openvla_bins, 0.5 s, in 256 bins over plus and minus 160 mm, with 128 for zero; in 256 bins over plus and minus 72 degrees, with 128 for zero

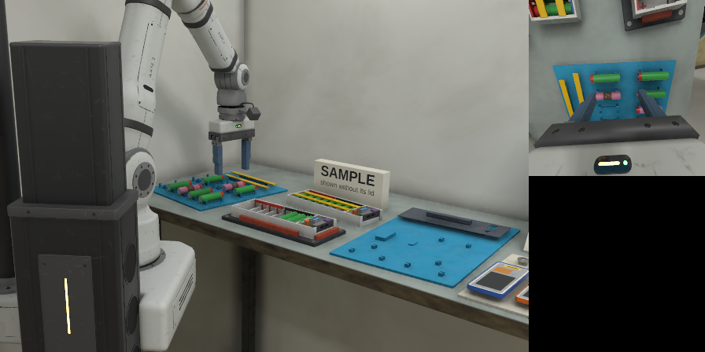R -80 -22 1551, -1 97 24, -72 16 -67, 77. Camera 1257, 1 -97 -25

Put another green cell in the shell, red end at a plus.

89 108 196 128 132 129 178
